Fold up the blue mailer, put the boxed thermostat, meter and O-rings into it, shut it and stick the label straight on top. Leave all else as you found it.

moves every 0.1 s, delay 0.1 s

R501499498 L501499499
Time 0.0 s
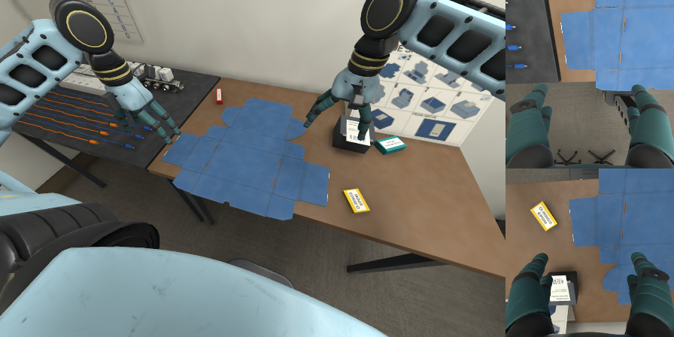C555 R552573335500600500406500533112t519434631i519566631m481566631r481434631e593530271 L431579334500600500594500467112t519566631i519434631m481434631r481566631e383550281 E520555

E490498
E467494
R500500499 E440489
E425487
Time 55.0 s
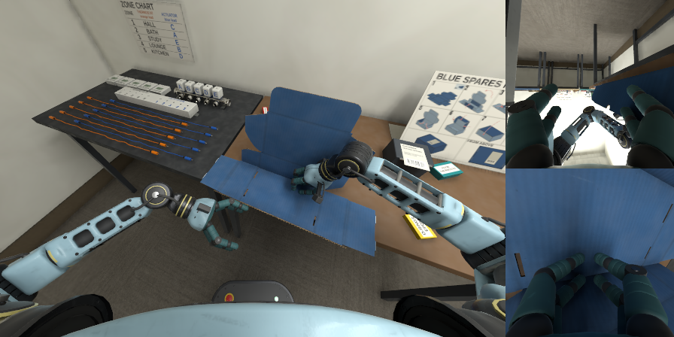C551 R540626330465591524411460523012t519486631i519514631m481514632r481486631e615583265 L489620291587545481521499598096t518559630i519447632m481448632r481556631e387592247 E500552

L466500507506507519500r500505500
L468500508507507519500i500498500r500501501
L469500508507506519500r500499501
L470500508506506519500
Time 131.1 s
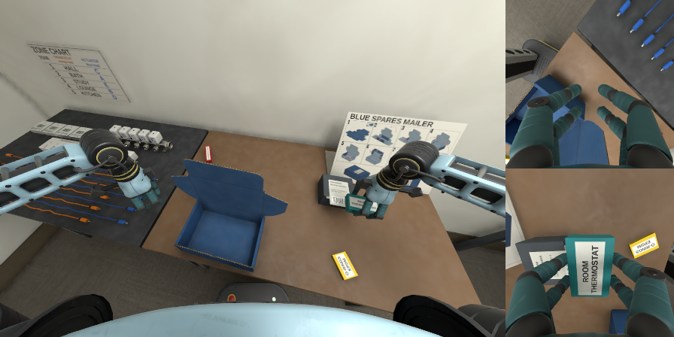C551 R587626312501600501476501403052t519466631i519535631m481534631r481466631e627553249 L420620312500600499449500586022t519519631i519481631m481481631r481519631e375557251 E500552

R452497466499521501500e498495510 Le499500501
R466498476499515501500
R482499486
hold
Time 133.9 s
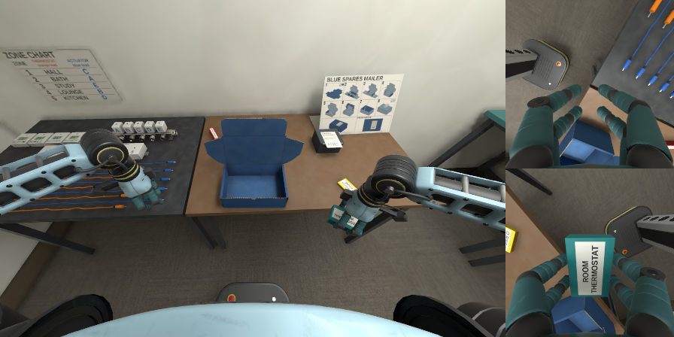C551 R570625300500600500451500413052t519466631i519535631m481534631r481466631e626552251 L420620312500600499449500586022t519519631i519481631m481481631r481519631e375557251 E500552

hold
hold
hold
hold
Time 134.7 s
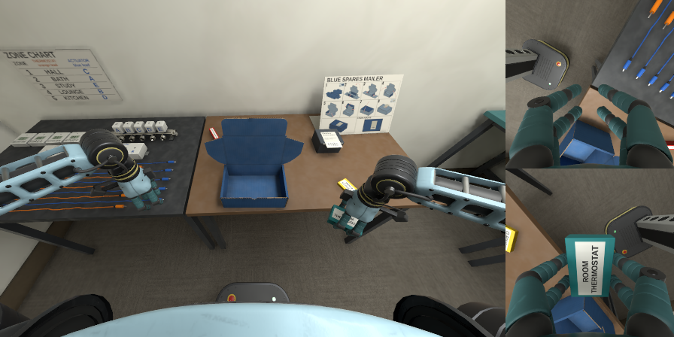C551 R570625300500600500451500413052t519466631i519535631m481534631r481466631e627552252 L420620312500600500449500586022t519519631i519481631m481481631r481519631e375557251 E500552

R486501511500507500500
R473502522500514500500
R463503531500519500500
R458504534500521500500
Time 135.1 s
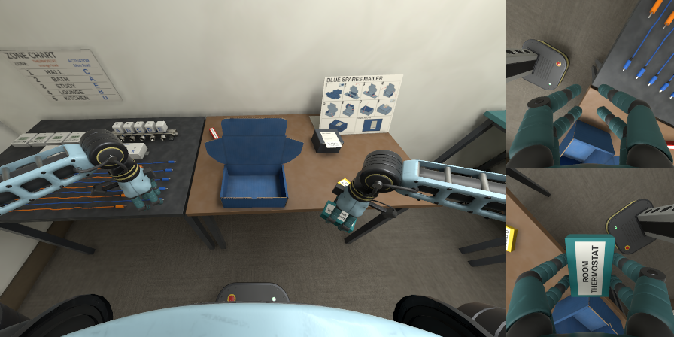C551 R566625304500600500445500417052t519466631i519535631m481534631r481466631e624550259 L420620312500600500449500586022t519519631i519481631m481481631r481519631e375557251 E500552

R457503535501522500500
R458503534501522501500
R459503534501522501500e463496545
R459504534501521501500
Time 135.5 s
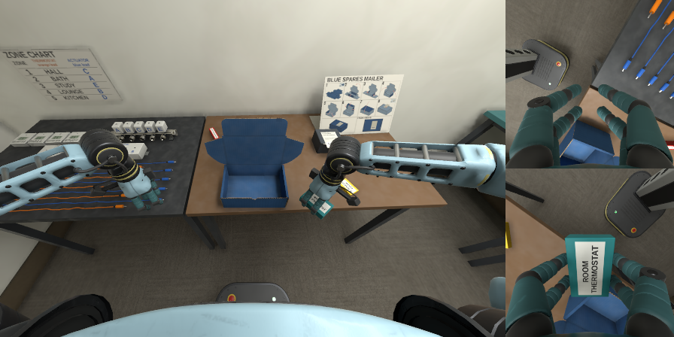C551 R550627317501600499423500436052t519466631i519535631m481534631r481466631e614548278 L420620312500600499449500586022t519519631i519481631m481481631r481519631e375557251 E500552

R459503534501521501500
R458504534501521501500
R458503535501522501500
R459504534501522500500
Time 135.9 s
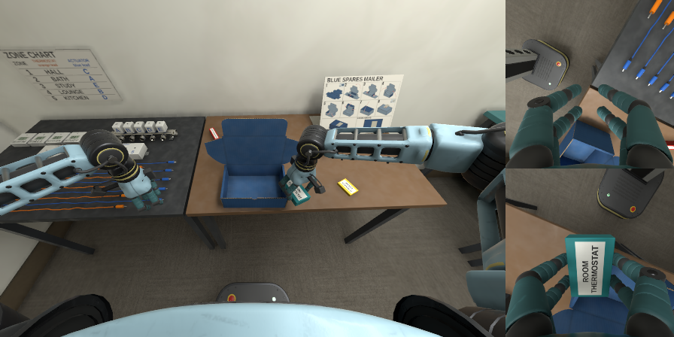C551 R535629329500600499409500458052t519466631i519535631m481534631r481466631e600548292 L420620312500600499449500586022t519519631i519481631m481481631r481519631e375557251 E500552

R459503535502522500500
R460504534502521501500
R460503535502521501500
R462503532501520501500
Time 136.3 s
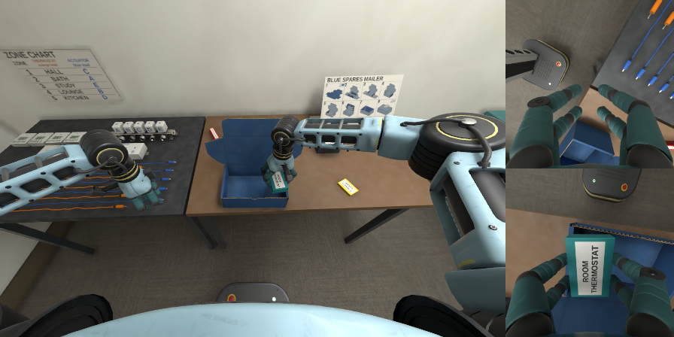C551 R521631341500600499401500483052t519466631i519535631m481534631r481466631e583551300 L420620312500600499449500586022t519519631i519481631m481481631r481519631e376557251 E500552

R473502522501515500500
hold
hold
hold
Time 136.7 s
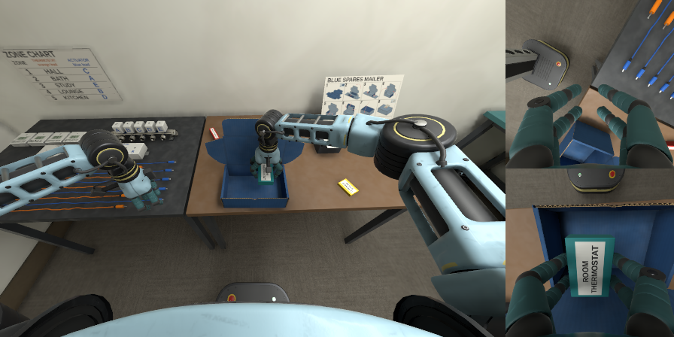C551 R512631348501600499400501499052t519466631i519535631m481534631r481466631e570554304 L421620312500600499449500586022t519519631i519481631m481481631r481519631e376557250 E500552

R502499499501500501500
hold
hold
hold
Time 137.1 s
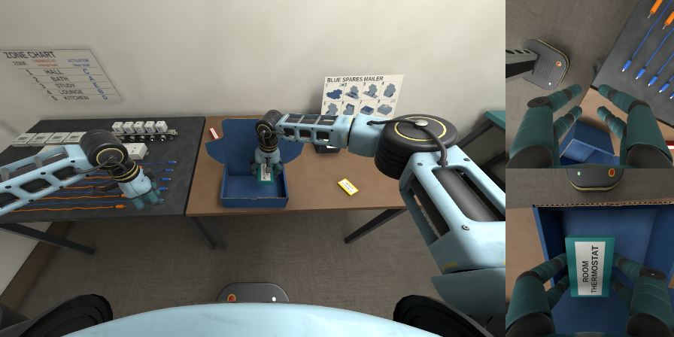C551 R512631349500600500400500499052t519466631i519535631m481534631r481466631e570554304 L420620312500600500449500586022t519519631i519481631m481481631r481519631e376557251 E500552

hold
R502499499
R503499499
hold
hold
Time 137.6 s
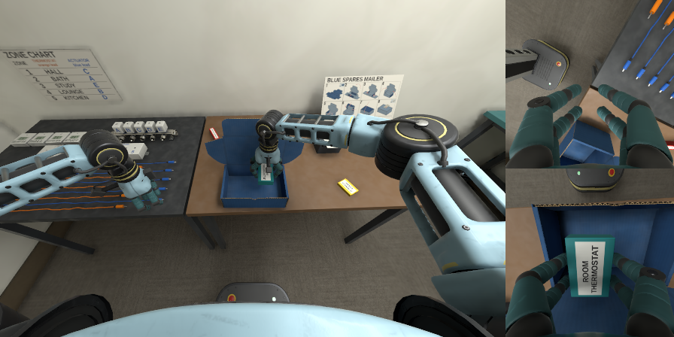C551 R512631349500600500400500499052t519466631i519535631m481534631r481466631e570554304 L421620312500600499449500586022t519519631i519481631m481481631r481519631e376557250 E500552

hold
R502517498
R502534498500499500500
R502545498
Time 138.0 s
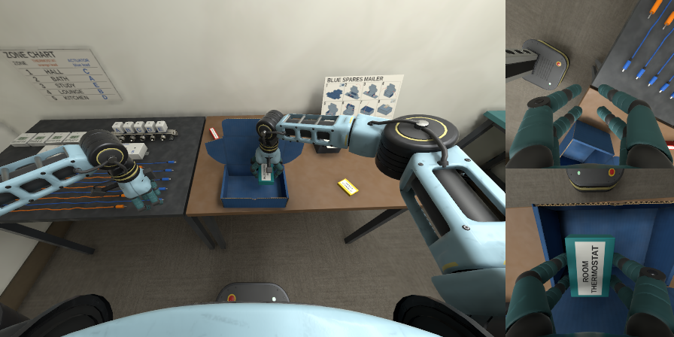C551 R512633349500600500400500499052t519466631i519535631m481534631r481466631e570555304 L421620312500600500449500586022t519519631i519481631m481481631r481519631e376557251 E500552

R501545499
R501541499
R501536498
R501529498
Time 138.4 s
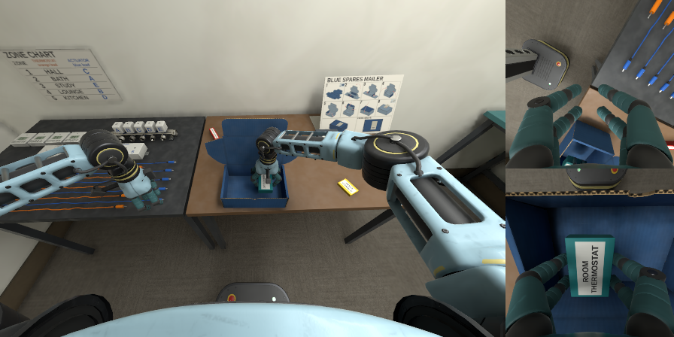C551 R512649349500600499400500498052t519466631i519535631m481534631r481466631e567563303 L421620312500600499449500586022t519519631i519481631m481481631r481519631e376557250 E500552

R500523498
R500514499
R501507499
hold
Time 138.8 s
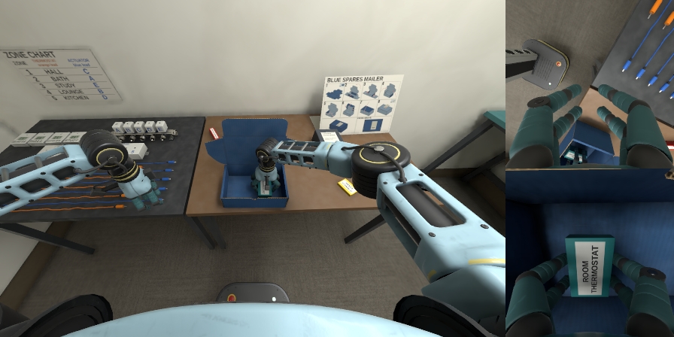C551 R512658348500600500400500498052t519466631i519535631m481534631r481466631e564569302 L421620312500600500449500586022t519519631i519481631m481481631r481519631e376557250 E500552

hold
hold
Rt500506500i500489499m500489499r500510499 L496502503500492500500t500512500i500488500m500488500r500512500
Rt500499500i500499500m500499500r500499500 L491505508500485500500t500517500i500482500m500482500r500518500
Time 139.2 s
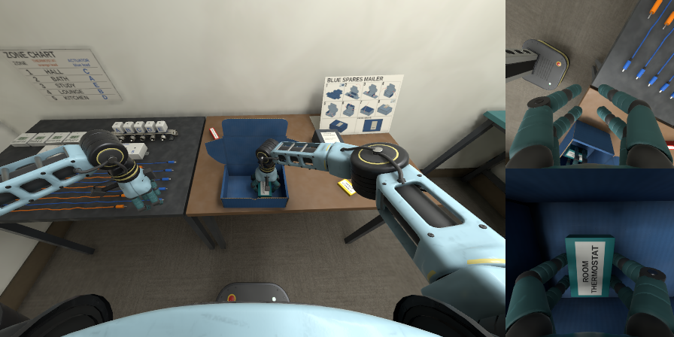C551 R512658349500600500400500498052t519466631i519535631m481534631r481466631e564569302 L421620312500600500449500586022t519519631i519481631m481481631r481519631e376557251 E500552

Rt500498500i500502500m500502500r500498500 L487507511500480500500r500515500
Rt500496500i500504500m500504500r500496500 L486508512500478500500i500491500
Rt500491500i500510500m500509500r500491500 L486508512501478501500
R501497499t500491500m500509500 L486507511501478501500t500501500
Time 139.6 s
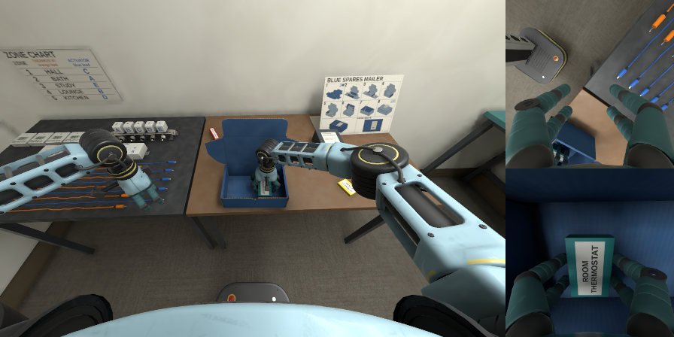C551 R512658349500600500400500498058t519463631i519537631m481537631r481463631e564569302 L416623315500600499432501573055t519535631i519465631m481465631r481535631e376558251 E500552

R501483499t500495500i500505500m500506500 L486507511501478501500
R501465499m500502500r500498500 L486507511500477500500
R501449499 L486507512500478500500
R503442497500499500500e516465503 L486507512501478500500
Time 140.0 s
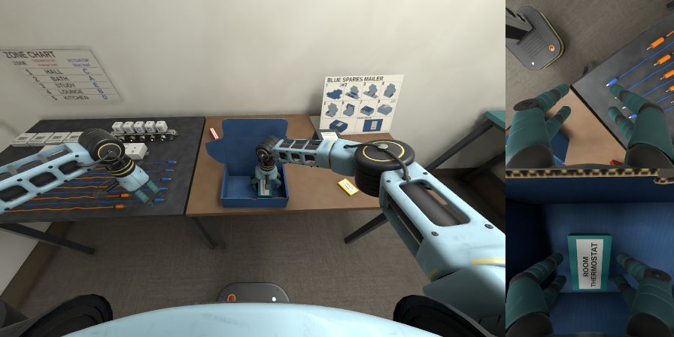C551 R512653349500600500400500498073t519456631i519545631m481544631r481456631e566566303 L411626320500600499415500552056t519536631i519464631m481463631r481536631e376559253 E500552

R513444492500495500500 L486507512501478501500
R524451486499490500500 L486507512501478501500
R536465480499484500500 L486507512501478501500
R545478476499480500500 L486507511501478501500
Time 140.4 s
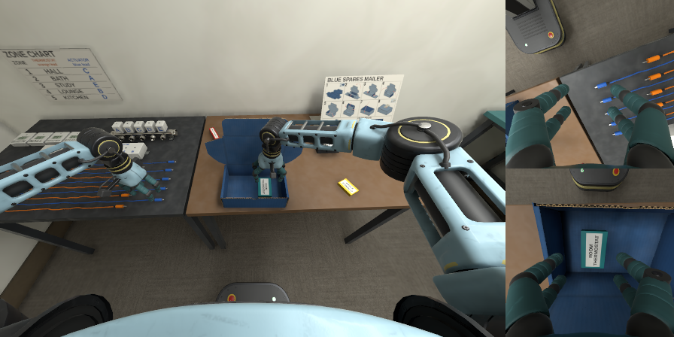C551 R516634347500600501400500493073t519456631i519545631m481544631r481456631e575554303 L406628324500600499404500527056t519536631i519464631m481463631r481536631e377560254 E500552

R550487473499478499500 L486507511500478500500
R550490472499478499500 L486507512500478500500
R550491473499478499500 L486508512501477500500
R550492473499477500500 L486508512501478501500
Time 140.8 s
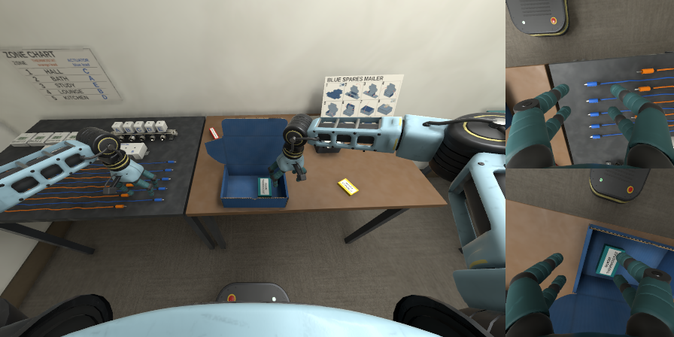C551 R532628339500600501405500469073t519456631i519545631m481544631r481456631e592549297 L400631329501600499400501500056t519536631i519464631m481463631r481536631e378561257 E500552

R551492473499477500500 L486508511501478501500
R551492472499477499500 L486507511500478501500
R551492472499478499500 L486507511500478501500
R550492472499478499500 L486507512501478501500
